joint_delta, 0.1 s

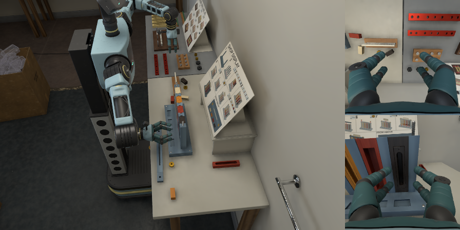R joints 23 72 -118 120 -85 -98 -134, 278 -295 131, 100 -2 -3, -2 -100 -4, 45, tips 19 -30 131, 19 31 132, -19 32 131, -19 -29 131. L joints 109 86 -112 130 89 -87 -46, 354 319 240, -1 0 -100, 0 100 0, 69, tips 18 43 131, 19 -43 131, -19 -43 131, -19 43 131. Torso joints 784. Base. Camera 259 -1156 1180, 3 68 -73, 100 -9 -4

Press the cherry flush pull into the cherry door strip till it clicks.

R482554508550596512656492t500503499i500496499m500494499r500503500 L499497499496501501499499t500501500i500500500m500500500r500501500 B500500500
